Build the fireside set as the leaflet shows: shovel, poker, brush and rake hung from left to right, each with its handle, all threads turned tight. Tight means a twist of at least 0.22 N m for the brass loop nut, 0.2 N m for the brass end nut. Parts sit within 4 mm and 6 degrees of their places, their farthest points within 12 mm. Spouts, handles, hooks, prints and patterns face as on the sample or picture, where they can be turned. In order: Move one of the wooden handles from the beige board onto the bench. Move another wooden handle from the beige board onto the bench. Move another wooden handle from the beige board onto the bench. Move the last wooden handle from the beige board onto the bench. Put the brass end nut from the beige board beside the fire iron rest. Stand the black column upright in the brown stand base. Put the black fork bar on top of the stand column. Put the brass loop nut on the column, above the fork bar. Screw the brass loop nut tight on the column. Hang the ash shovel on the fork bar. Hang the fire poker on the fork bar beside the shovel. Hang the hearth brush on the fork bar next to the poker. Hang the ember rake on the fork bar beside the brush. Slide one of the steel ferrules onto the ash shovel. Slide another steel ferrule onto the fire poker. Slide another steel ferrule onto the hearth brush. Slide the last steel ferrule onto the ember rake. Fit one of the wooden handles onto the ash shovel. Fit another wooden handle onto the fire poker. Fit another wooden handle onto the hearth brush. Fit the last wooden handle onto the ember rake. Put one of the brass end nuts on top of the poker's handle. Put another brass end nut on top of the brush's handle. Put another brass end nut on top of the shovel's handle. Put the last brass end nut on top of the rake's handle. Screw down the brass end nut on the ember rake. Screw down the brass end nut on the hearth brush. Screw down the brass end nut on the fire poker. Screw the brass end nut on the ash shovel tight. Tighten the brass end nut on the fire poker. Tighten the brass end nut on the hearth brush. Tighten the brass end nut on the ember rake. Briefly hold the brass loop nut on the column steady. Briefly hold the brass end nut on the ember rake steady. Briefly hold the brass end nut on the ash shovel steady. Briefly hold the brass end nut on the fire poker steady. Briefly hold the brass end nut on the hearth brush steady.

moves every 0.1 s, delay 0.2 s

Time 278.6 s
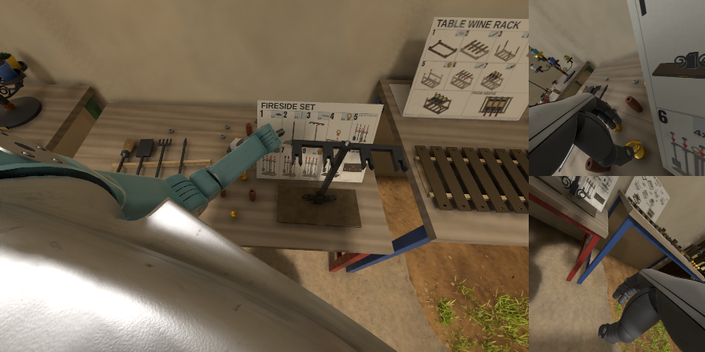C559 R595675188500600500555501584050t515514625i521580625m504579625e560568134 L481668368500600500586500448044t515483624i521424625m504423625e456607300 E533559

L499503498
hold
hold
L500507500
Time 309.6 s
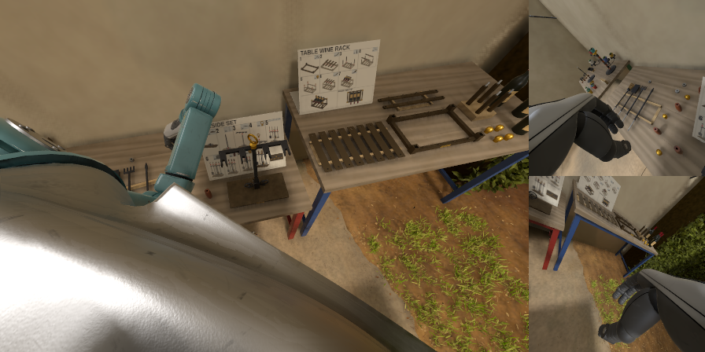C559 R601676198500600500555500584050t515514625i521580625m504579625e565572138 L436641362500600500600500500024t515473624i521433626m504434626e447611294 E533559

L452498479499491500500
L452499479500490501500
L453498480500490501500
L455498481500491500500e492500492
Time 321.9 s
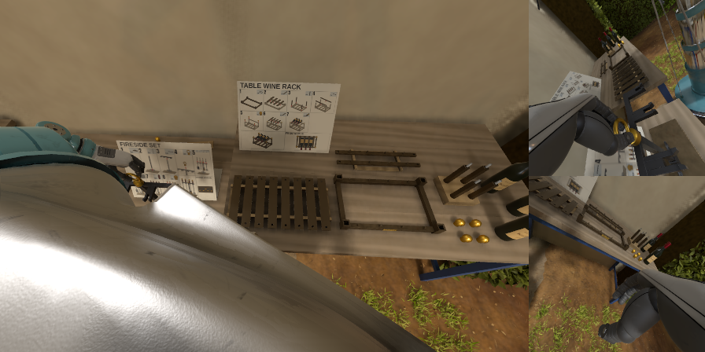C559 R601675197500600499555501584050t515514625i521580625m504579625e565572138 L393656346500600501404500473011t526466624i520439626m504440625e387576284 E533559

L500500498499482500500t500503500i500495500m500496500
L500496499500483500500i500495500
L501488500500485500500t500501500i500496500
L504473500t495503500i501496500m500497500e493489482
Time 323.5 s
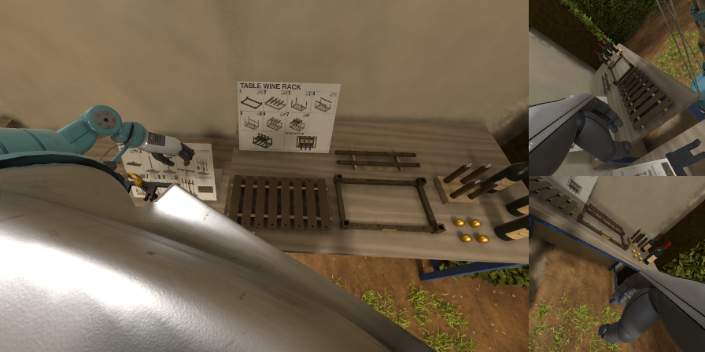C559 R601675198500600499555501584050t515514625i521580625m504579625e565572138 L437640348498599516401500489028t516475624i521431626m504432625e387578276 E533559

hold
hold
hold
hold
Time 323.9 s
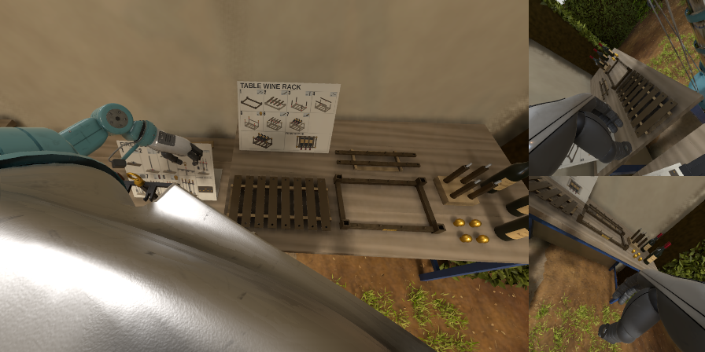C559 R601675198500600500555501584050t515514625i521580625m504579625e565572138 L442639349499598518400500495028t515475624i521431626m504432625e388578280 E533559

hold
B497503500
B491509500
B484515500
B478521500
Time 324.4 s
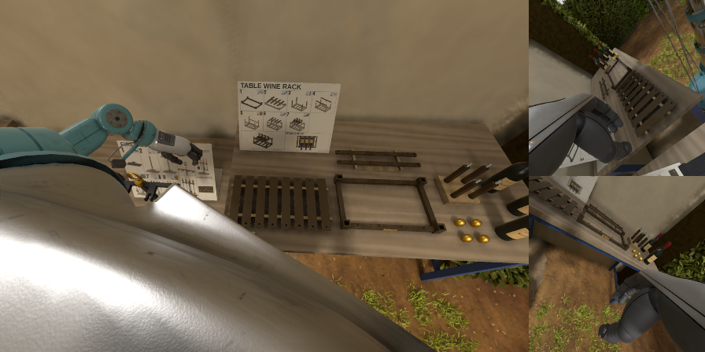C559 R600676197500600499555501584050t515514625i521580625m504579625e565572138 L441639349499598518400500494028t515475624i521431626m504432625e388578279 E533559

B473526500
B468531500
B463535500
B459539500
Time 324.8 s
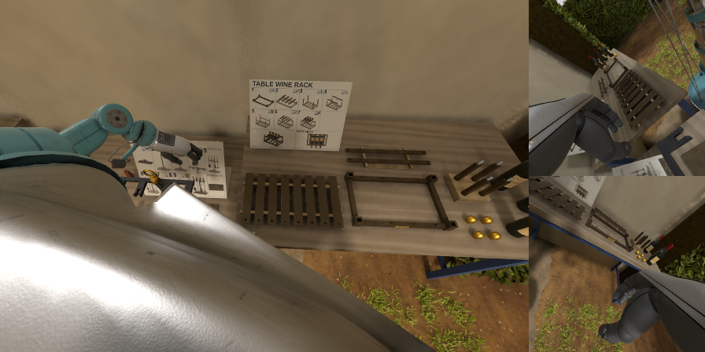C559 R601675198500600500555501584050t515514625i521580625m504579625e567572139 L441639349499598518400500494028t515475624i521431626m504432625e390578280 E533559

B456543500
B453545500
B451547500
B450548500
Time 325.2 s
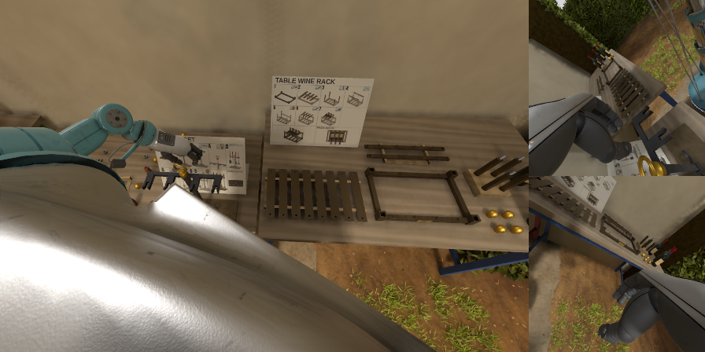C559 R601675198500600500555501584050t515514625i521580625m504579625e568572139 L441639349499598518400500494028t515475624i521431626m504432625e391578280 E533559

B450548500
B451547500
B453545500
B455543500
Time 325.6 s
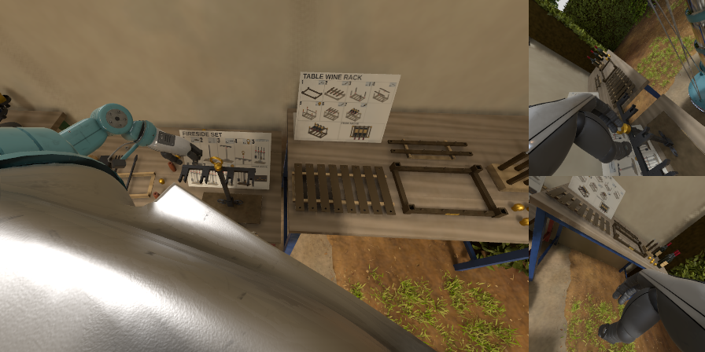C559 R601675198500600500555500584050t515514625i521580625m504579625e569572139 L441639349499598518400500494028t515475624i521431626m504432625e392578280 E533559

B458540500
B461537500
B465533500
B471528500
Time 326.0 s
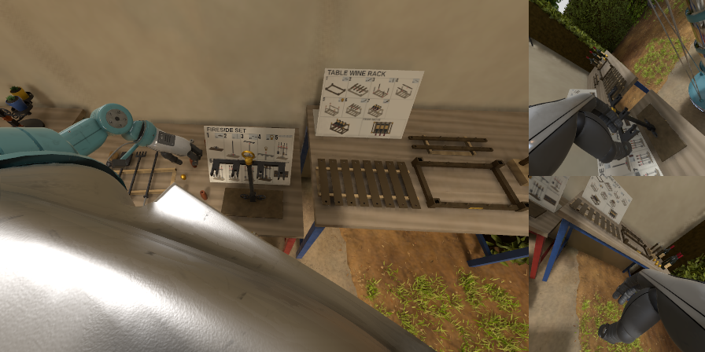C559 R601675198500600500555500584050t515514625i521580625m504579625e568572139 L441639349499598518400500494028t515475624i521431626m504432625e391578280 E533559

B476523500
B482518500
B488512500
B495505500
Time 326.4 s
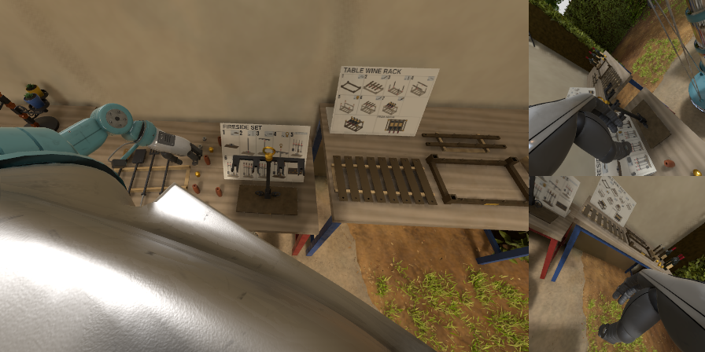C559 R601675198500600500555500584050t515514625i521580625m504579625e566572139 L442639349499598518400500494028t515475624i521431626m504432625e390578280 E533559

B498503500
B499509500
B497518500
B496527500
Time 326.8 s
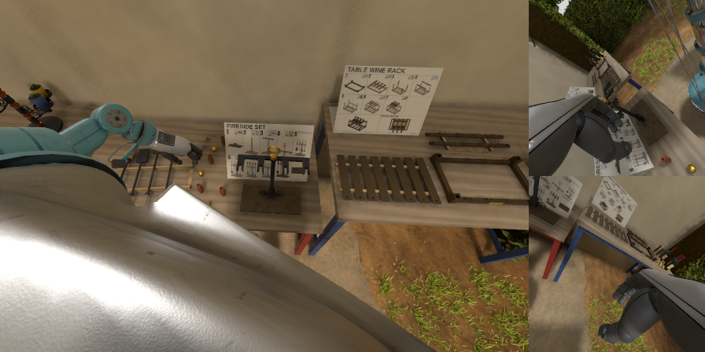C559 R601676198500600500555501584050t515514625i521580625m504579625e564572138 L441639349499598518400500494028t515475624i521431626m504432625e387578279 E533559

B494536501
B493543501
B492549500
B491554500
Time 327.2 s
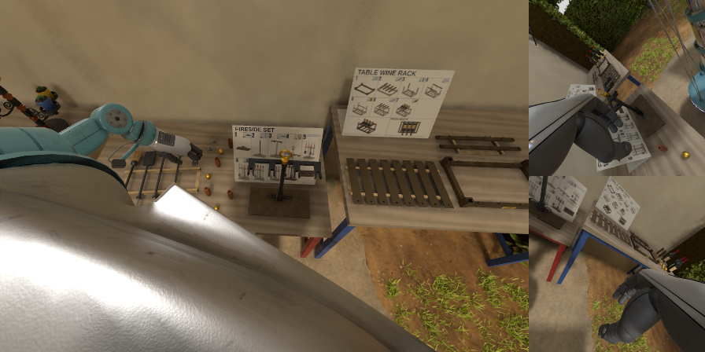C559 R601675198500600500555501584050t515514625i521580625m504579625e567572137 L441639349499598518400500494028t515475624i521431626m504432625e390578279 E533559

B490559500
B489563500
B489566501
B489568501
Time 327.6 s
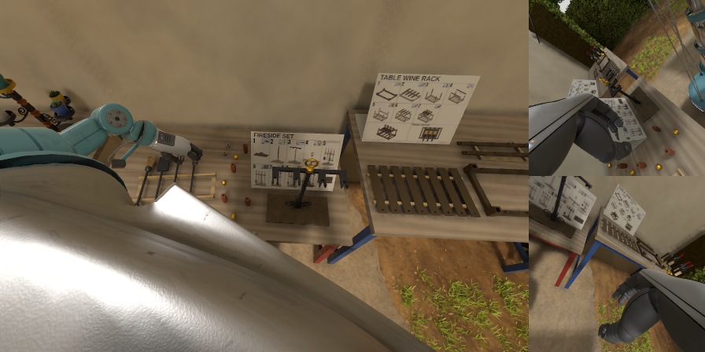C559 R601675198500600500555501584050t515514625i521580625m504579625e568572137 L441639349499598518400500494028t515475624i521431626m504432625e391578278 E533559

B489568500
B489568500
B489566501
B490563501
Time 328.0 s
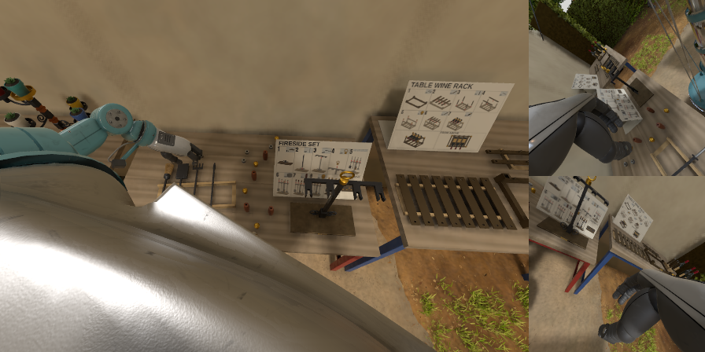C559 R601675198500600499555501584050t515514625i521580625m504579625e568572137 L441639349499598518400500494028t515475624i521431626m504432625e391578278 E533559

B491559500
B491554500
B492549500
B493542500
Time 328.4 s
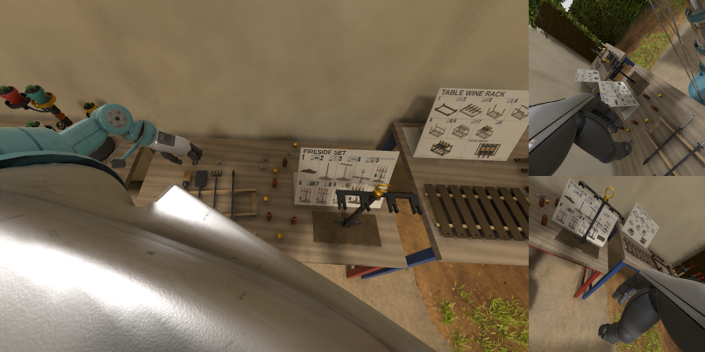C559 R601675197500600499555500584050t515514625i521580625m504579625e568572137 L441639349499598518400500494028t515475624i521431626m504432625e391578278 E533559

B494535500
B495527500
B497519500
B499510500
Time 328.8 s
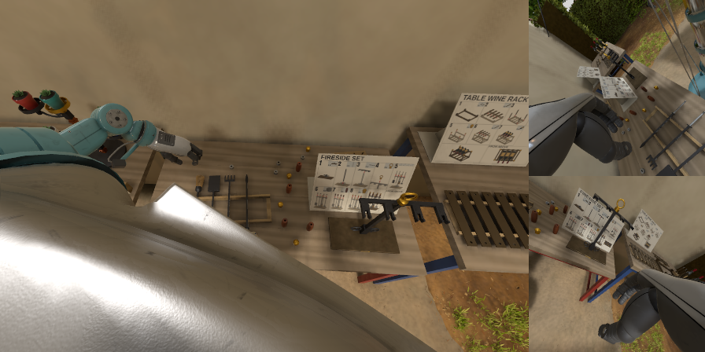C559 R601675197500600499555500584050t515514625i521580625m504579625e567572137 L442639349499598518400500494028t515475624i521431626m504432625e390578279 E533559

hold
hold
hold
hold
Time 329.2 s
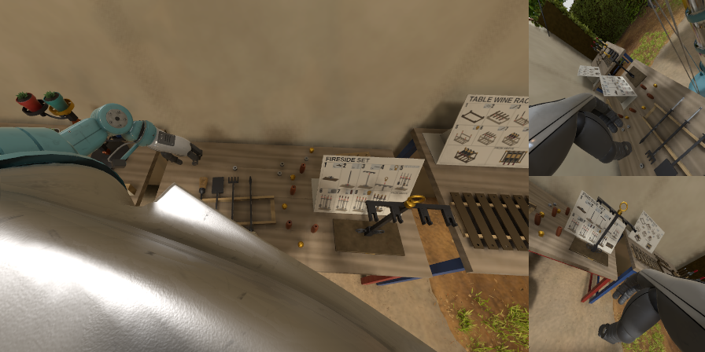C559 R601675197500600499555501584050t515514625i521580625m504579625e565572138 L441639349499598518400500494028t515475624i521431626m504432625e388578279 E533559

hold
hold
hold
hold
